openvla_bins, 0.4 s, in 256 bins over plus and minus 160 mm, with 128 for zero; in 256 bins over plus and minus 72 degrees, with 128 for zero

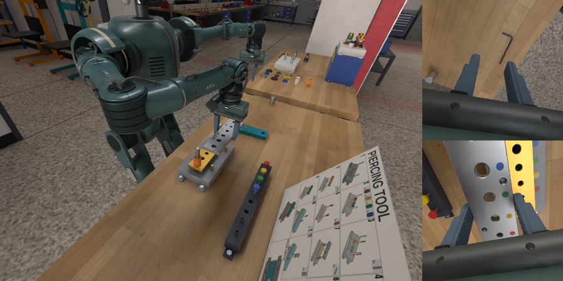R 48 -25 679, -7 79 61, -88 -34 34, 56. L 182 -309 998, -7 79 61, -97 -19 14, 35. Base. Camera 549, 6 -79 -61

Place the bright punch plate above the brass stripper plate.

93 121 147 128 127 128 104 128 128 128 128 128 128 82 128 128 128
